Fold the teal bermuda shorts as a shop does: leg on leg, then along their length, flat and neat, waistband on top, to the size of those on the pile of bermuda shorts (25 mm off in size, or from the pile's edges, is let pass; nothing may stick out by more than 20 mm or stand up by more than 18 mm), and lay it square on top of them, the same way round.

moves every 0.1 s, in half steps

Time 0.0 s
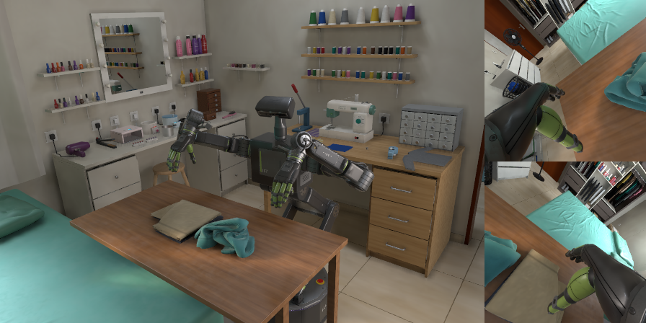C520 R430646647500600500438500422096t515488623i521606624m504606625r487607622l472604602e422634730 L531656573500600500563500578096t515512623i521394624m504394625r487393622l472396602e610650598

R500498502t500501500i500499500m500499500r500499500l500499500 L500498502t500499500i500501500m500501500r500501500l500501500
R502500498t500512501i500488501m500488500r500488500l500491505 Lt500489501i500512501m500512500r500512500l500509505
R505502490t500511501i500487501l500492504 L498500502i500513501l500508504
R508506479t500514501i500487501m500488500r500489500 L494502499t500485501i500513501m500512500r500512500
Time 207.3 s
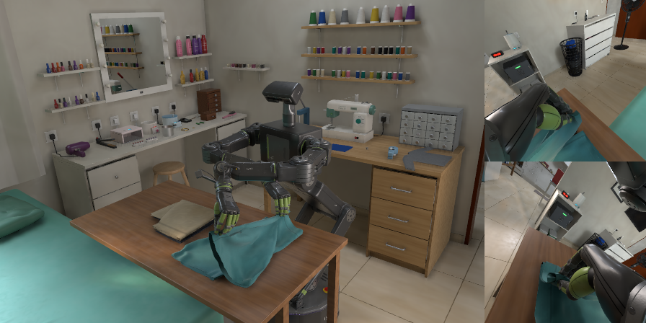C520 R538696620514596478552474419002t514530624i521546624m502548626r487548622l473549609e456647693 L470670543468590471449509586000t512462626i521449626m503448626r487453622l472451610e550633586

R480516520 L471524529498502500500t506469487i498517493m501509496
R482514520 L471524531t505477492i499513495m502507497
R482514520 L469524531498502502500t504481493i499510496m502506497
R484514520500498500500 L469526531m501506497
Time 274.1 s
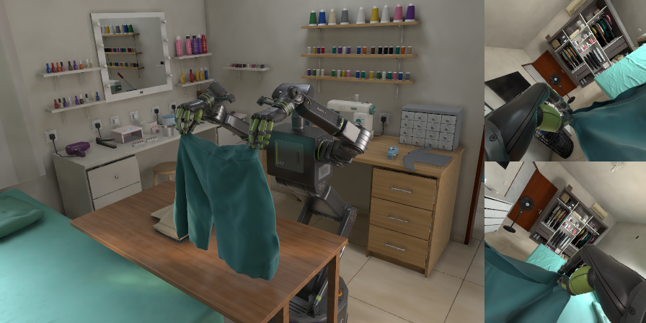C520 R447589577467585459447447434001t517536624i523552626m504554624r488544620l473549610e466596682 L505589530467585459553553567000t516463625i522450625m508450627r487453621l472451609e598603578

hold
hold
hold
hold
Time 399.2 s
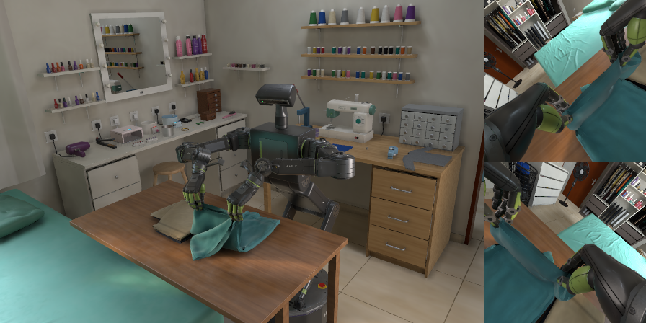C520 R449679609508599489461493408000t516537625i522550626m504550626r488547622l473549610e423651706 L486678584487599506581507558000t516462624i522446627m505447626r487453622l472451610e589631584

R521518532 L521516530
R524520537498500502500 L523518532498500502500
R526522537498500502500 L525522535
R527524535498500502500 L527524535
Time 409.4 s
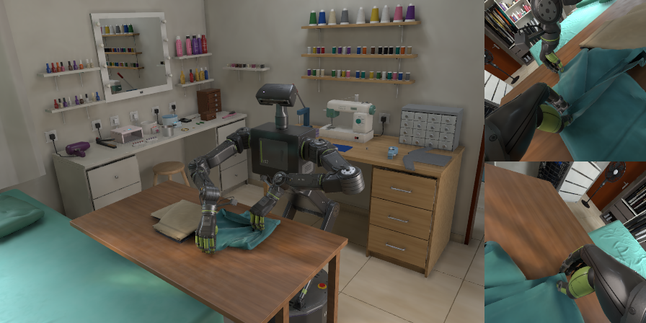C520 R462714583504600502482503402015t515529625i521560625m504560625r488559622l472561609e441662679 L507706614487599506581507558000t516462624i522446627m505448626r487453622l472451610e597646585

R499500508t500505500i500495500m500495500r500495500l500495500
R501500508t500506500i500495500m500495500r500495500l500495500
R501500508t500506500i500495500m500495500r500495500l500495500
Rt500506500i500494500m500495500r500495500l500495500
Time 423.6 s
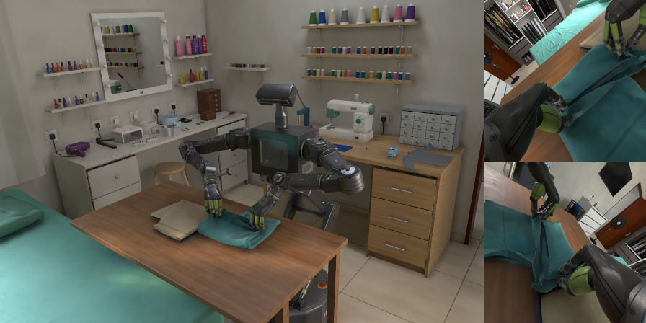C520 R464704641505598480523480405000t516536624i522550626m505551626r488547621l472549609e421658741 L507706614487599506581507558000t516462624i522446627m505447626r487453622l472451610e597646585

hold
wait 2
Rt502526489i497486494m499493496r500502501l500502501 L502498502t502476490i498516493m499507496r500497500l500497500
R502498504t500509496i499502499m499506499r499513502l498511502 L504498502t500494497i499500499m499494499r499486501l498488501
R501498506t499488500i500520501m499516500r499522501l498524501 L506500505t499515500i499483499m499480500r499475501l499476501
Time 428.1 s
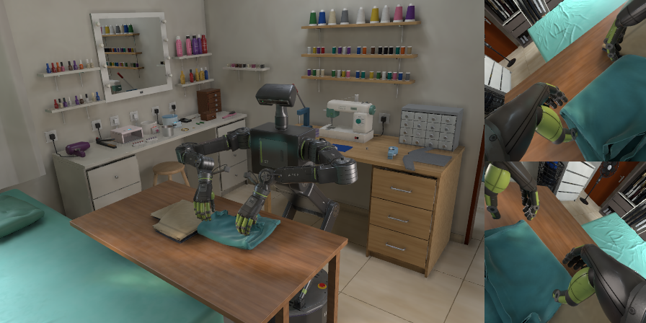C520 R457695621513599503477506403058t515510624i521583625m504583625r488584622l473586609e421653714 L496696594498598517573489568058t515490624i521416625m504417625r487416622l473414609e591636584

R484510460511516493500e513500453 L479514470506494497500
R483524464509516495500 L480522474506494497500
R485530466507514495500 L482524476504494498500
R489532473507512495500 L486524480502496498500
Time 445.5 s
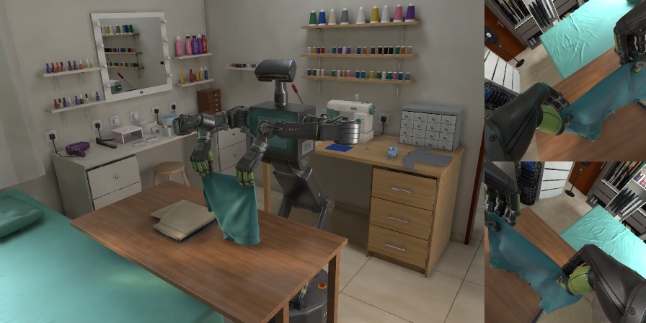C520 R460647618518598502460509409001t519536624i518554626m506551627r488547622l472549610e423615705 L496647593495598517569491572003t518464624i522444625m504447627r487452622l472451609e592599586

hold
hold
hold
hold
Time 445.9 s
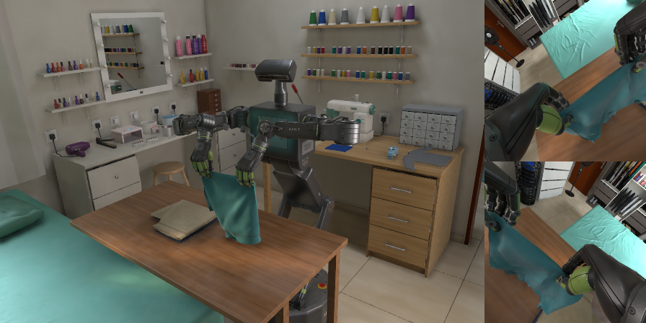C520 R460647618518598502460509409001t519536624i518554626m506551627r488547622l472549610e423615705 L496647593495598517569491572003t518464624i522444625m504447627r487452622l472451609e592599586

hold
hold
hold
hold
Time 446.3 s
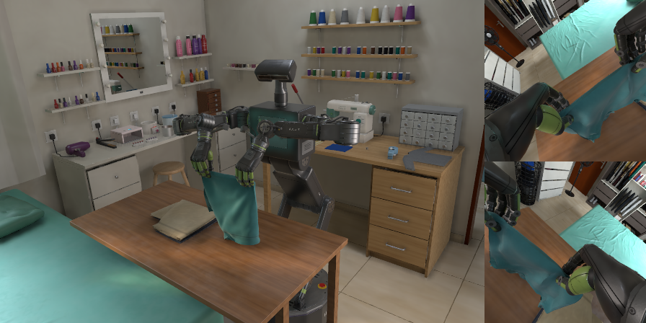C520 R460646618518598502460509409001t519536624i518554626m506551627r488547622l472549610e423615705 L496647593495598517569491572003t518464624i522444625m504447627r487452622l472451609e592599586

hold
hold
hold
hold
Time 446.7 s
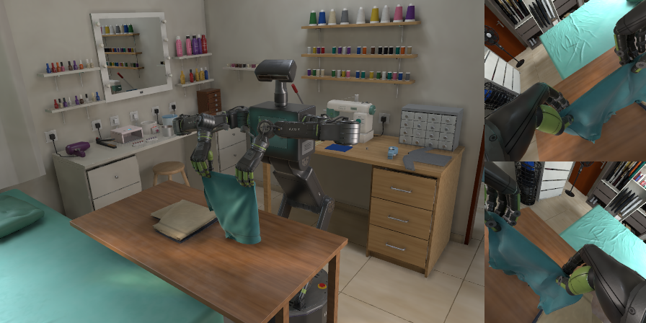C520 R460646618518598502460509409001t519536624i518554626m506551627r488547622l472549610e423615705 L496647593495598517569491572003t518464624i522444625m504447627r487452622l472451609e592599586

hold
hold
hold
hold
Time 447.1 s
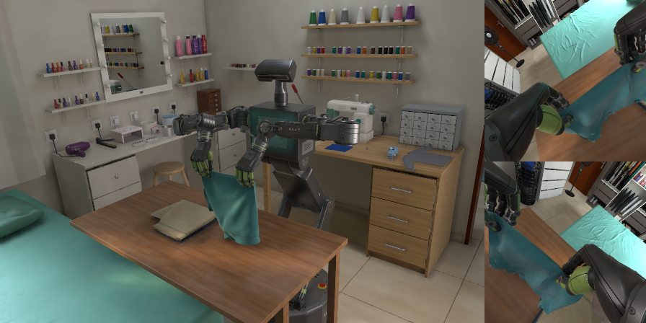C520 R460646618518598502460509409001t519536624i518554626m506551627r488547622l472549610e423615705 L496647593495598517569491572003t518464624i522444625m504447627r487452622l472451609e592599586

hold
hold
hold
hold
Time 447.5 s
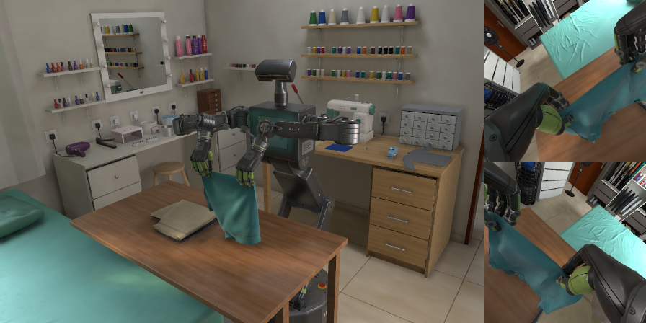C520 R460646618518598502460509409001t519536624i518554626m506551627r488547622l472549610e423615705 L496647593495598517569491572003t518464624i522444625m504447627r487452622l472451609e592599586

hold
hold
hold
hold
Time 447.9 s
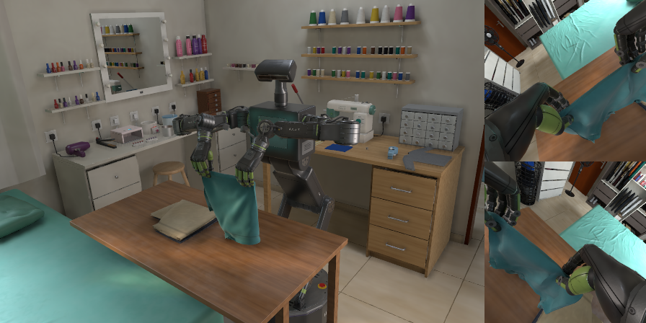C520 R460646618518598502460509409001t519536624i518554626m506551627r488547622l472549610e423615705 L496647593495598517569491572003t518464624i522444625m504447627r487452622l472451609e592599586

hold
hold
hold
hold
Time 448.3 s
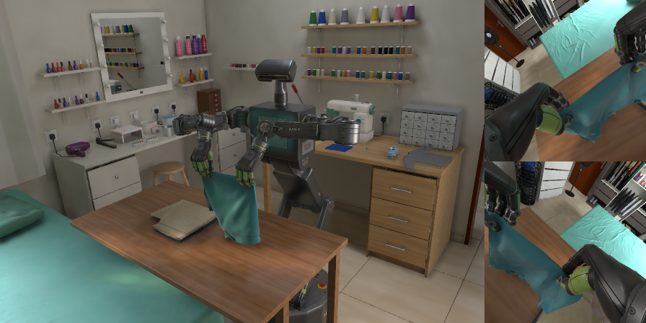C520 R460646618518598502460509409001t519536624i518554626m506551627r488547622l472549610e423615705 L496647593495598517569491572003t518464624i522444625m504447627r487452622l472451609e592599586

hold
hold
hold
hold
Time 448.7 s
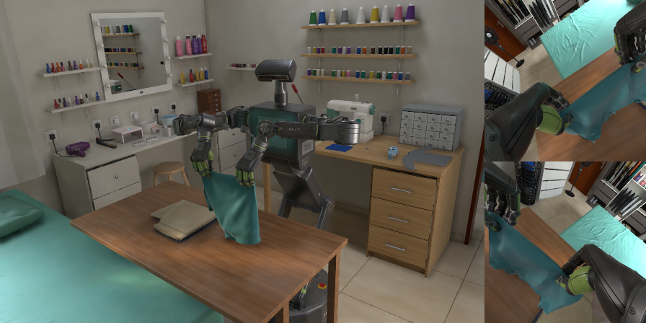C520 R460646618518598502460509409001t520536624i518554626m506551627r488547622l472549610e423615705 L496647593495598517569491572003t518464624i522444625m504447627r487452622l472451609e592599586

hold
hold
hold
hold
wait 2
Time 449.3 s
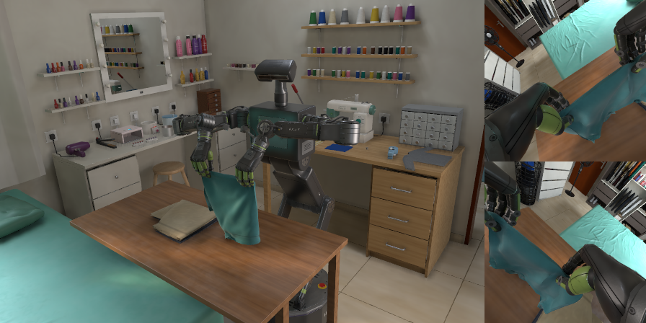C520 R460646618518598502460509409001t520536624i518554626m506551627r488547622l472549610e423615705 L496647593495598517569491572003t518464624i522444625m504447627r487452622l472451609e592599586

hold
hold
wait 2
R500496502498500502500 L500496500500500502500
R498494500496500502500 L498496500498500502500
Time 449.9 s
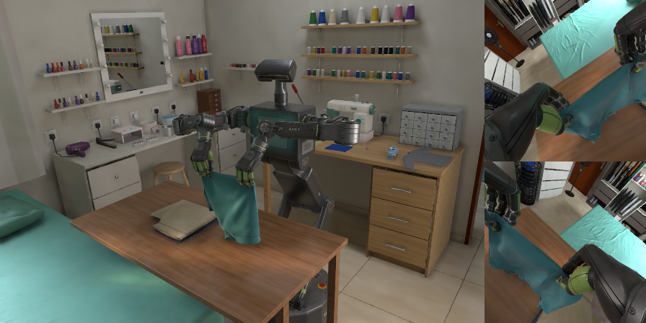C520 R460646618518598501460508409001t520536624i518554626m506551627r488547622l472549610e423615705 L496647593494598517569492572003t518464624i522444625m504447627r487452622l472451609e592599586

R496494498494500503500 L498494498496500504500
R496492498494502503500 L496492496493500505500
R494490495489502505500 L495492491491498509500
R493488493487502507500 L493490489489498511500
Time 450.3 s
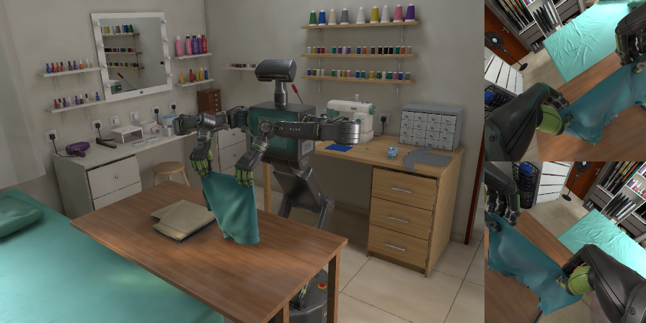C520 R459645617515599496459502409001t520536624i518554626m506551627r488547622l472549610e423615706 L495646591490599512569498572003t518464624i522444625m504447627r487452622l472451609e593599586

R491490493487504507500 L491490489489498511500
R491490491485504507500 L491490489489498511500
R491490491485504509500 L491490489489498511500
R491488493485504509500 L491490489489498511500
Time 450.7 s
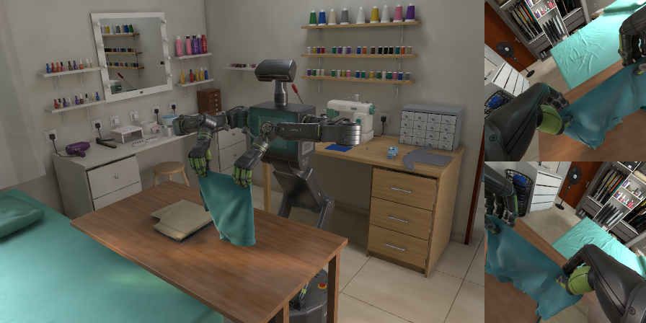C520 R457644614510598485457491410001t520536624i518554626m506551627r488547622l472549610e422616707 L492644588482598504568509573003t518464624i522444625m504447627r487452622l472451609e594600585

R491488493485504507500 L491490487489498511500
R491488491485504507500 L491490487489498513500
R491490491485504507500 L491490487487498513500
R491490493485502509500 L491490489487498511500t501474489
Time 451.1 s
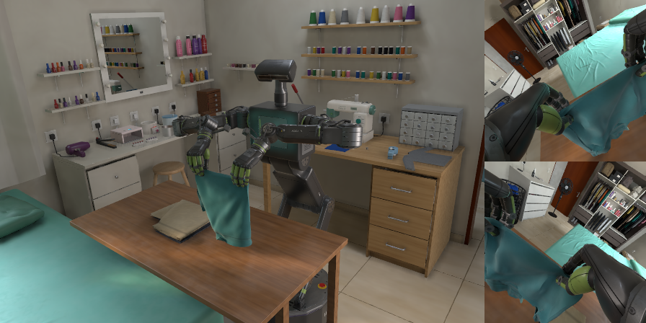C520 R455642612505597476455480413001t520536624i518554626m506551627r488547622l472549610e422617708 L490643585475597497566520572003t518463623i522444625m504447627r487452622l472451609e594602585

R491490493485502509500 L491490489489498511500
R489490491485504507500 L491490489489498511500i498515494
R489490491485504507500 L491490487489496513500m501513494
R491488491485504507500 L491490487489498513500
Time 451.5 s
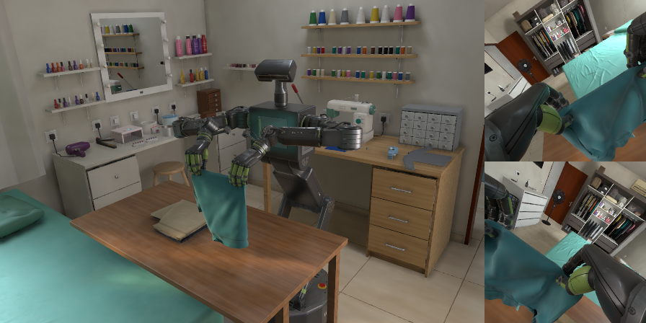C520 R452640608499593464454467417001t520536624i518554626m506551627r488547622l472549610e422619709 L487641582466593487563533571003t518463623i522443625m503447627r487452622l472451609e594604585

R491488493485504507500 L491490487487498511500t501474489e500506498
R491490493483504508500 L491490487487498511500i498516494e496502500
R489490493483504508500 L491492489489498513500
R489490493485504507500 L491492489489498513500t501473488m502514493
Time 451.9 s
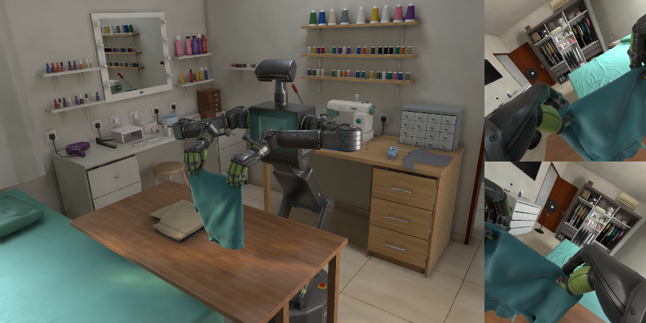C520 R450638606493589455454457422001t520536624i519554626m506551627r488547622l472549610e422622710 L485640579459589480559543568003t518463624i522443626m503447627r487452622l472451609e594605585

R489488491485504507500 L491490487489496511500i498517493
R491490493487504507500 L493490487489496509500
R492492495489502507500e500504502 L495492489491498509500
R494492497489502505500e500500502 L497492492493498507500
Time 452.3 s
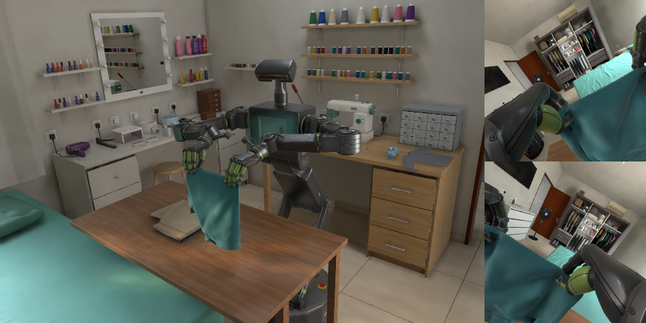C520 R448637603488583446455447428001t520536624i519554626m507551627r488547622l472549610e422624710 L482638576452583472554553565002t517463624i520443626m501448627r487452622l472451609e594607584

R494492499e502504498 L499492494495498506500
R496496500496502502500e500508502 L500494496496498504500
R498496502e500502500 L500496498
hold
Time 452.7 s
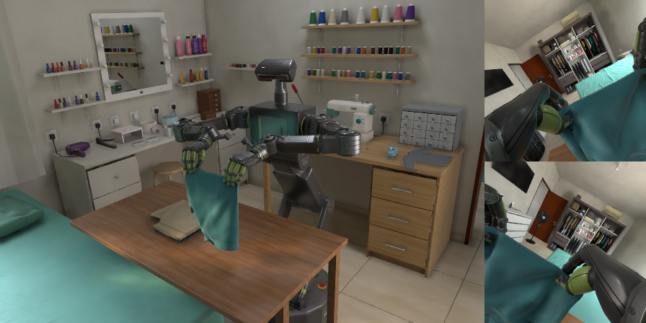C520 R447636602486581443455444430001t520536624i519554626m507551627r488547622l472549610e422624710 L481637574450581469552557564002t517463624i520443626m501448627r487452622l472451609e593608584

hold
hold
hold
hold
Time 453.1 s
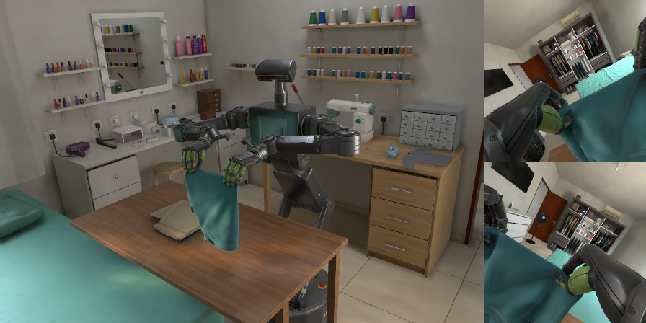C520 R447636602486581443455444431001t520536624i519554626m507551627r488547622l472549610e422624710 L481637574450581469552557564002t517463624i520443626m501448627r487452622l472451609e593608584

hold
hold
hold
hold
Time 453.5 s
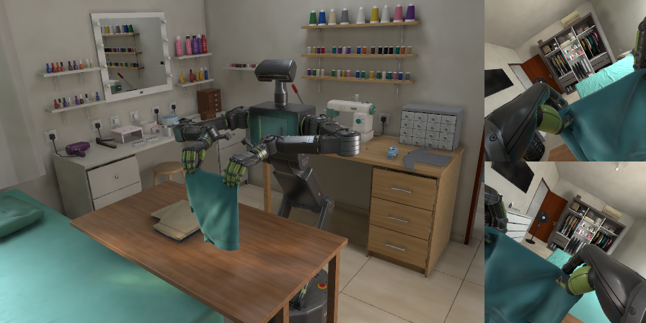C520 R447636602486581443455444431001t520536624i519554626m507551627r488547622l472549610e422624710 L481637574450581469552557564002t517463624i520443626m501448627r487452622l472451609e593608584

hold
hold
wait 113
B499495500
B497484500
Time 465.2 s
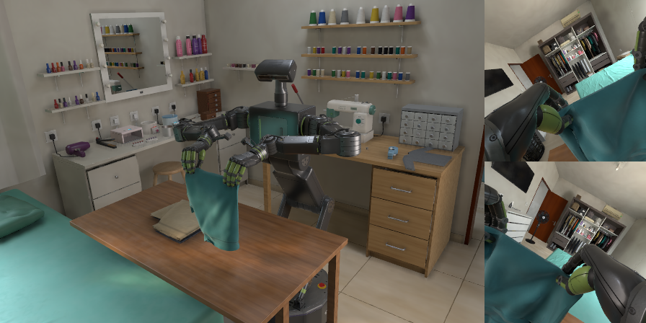C520 R447636603486581443456444430001t520537624i519554626m507551627r488547622l472549610e421624711 L481638575450581469552557564002t517463624i520443626m501448627r487452622l472451609e593608585

L500496504500500500500 B494472500
B492461500
B490452499
B489445499
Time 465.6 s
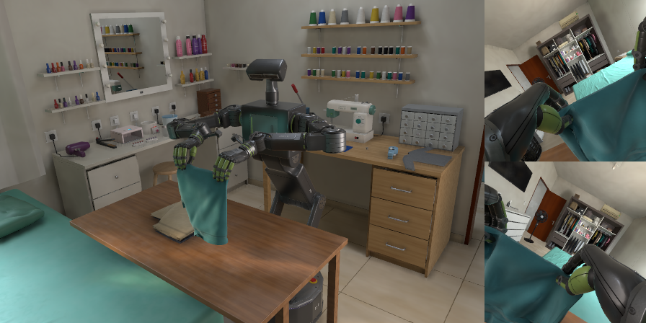C520 R434636617486581443455444431001t520537624i519554626m507551627r488547622l472549610e411624724 L469637590450581469553557563002t517463624i520443626m501448627r487452622l472451609e582608597

B488441500
B488439500
B488440500
B488444500
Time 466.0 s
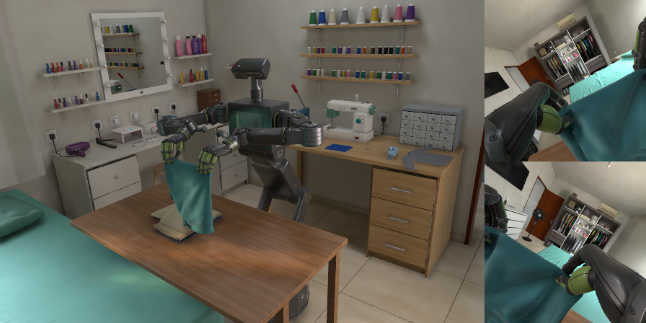C520 R417636638486581443455444431001t520537624i519554626m507551627r488547622l472549610e395624743 L452637610450581469553557563002t517463624i520443626m501448627r487452622l472451609e566608617

B490450500
B492458500
B494468500
L509500493 B495480500
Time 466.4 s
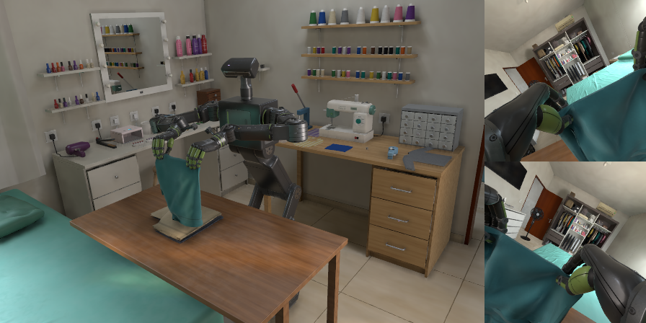C520 R406636651486581443455444431001t520537624i519554626m507551627r488547622l472549610e382624757 L440637623450581469553557563002t517463624i520443626m501448627r487452622l472451609e554608632

hold
hold
hold
hold
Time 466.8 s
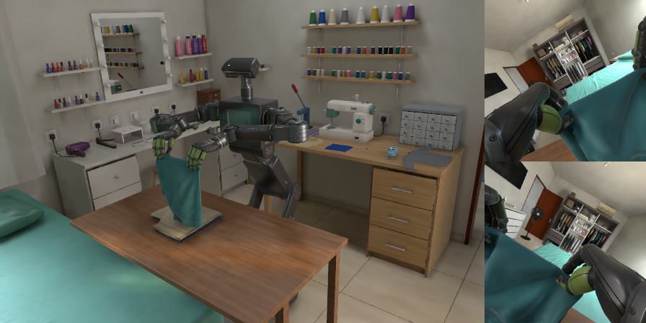C520 R407636650486581443456444430001t520537624i519554626m507551627r488547622l472549610e382624759 L441638622450581469552556564002t517463624i520443626m501448627r487452622l472451609e553609633

hold
hold
hold
hold
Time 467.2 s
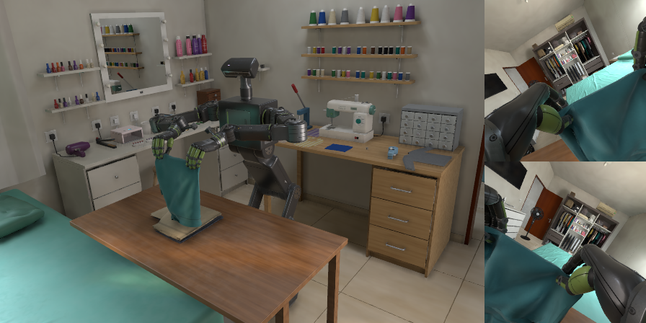C520 R406636651486581443455444431001t520537624i519554626m507551627r488547622l472549610e381624759 L440637624450581469553557564002t517463624i520443626m501448627r487452622l472451609e553608633

hold
R502498500 L502498500
hold
hold
